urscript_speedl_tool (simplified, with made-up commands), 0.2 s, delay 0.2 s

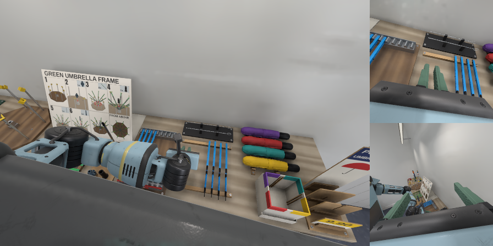R 326 100 247, -84 7 54, 54 -4 84, 110. L 6 561 338, 14 64 76, 98 0 -18, 13. Base. Head 14 49. Camera 639, 0 76 65, 100 0 0

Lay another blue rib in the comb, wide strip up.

right: speedl(in_tool([0.000, 0.000, 0.000, 0.00, 0.00, 0.00]), a=5)
right: rq_move(0)
left: speedl(in_tool([-0.029, 0.135, 0.025, 0.00, 0.00, 0.00]), a=5)
left: rq_move(225)
set_base([0.000, 0.000, 0.00])
set_head([0.00, 0.00])
